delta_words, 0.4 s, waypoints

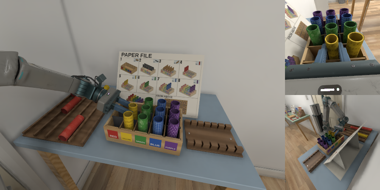R -49 329 409, 91 36 -23, -25 0 -97, 29. Camera 427, 0 54 84, 100 1 0

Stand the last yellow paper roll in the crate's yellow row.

R left 5 up 3 open 15
